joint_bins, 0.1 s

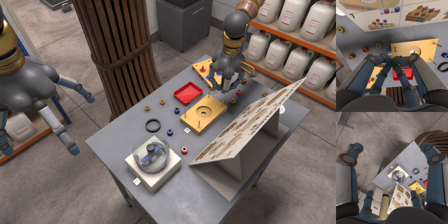R joints 107 106 -84 117 107 -88 -73, 412 -628 373, 0 0 -100, 10 99 0, 195, tips 0 -110 179, 109 0 179, 0 109 179, -109 0 179. L joints 21 88 -104 107 -96 77 30, 581 -38 130, 0 0 -100, 55 -84 0, 15, tips 0 18 178, 18 0 178, 0 -17 179, -17 0 178. Torso joints 404. Base. Camera 868 -687 816, -43 46 -78, 76 65 -5

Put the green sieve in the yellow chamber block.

128 128 128 128 128 128 128 255 128 128 128 128 128 128 128 128 128 128 128 128 118 125 127 122 126 127 133 1 128 128 128 128 128 128 128 128 128 128 128 128 128 128 128 128
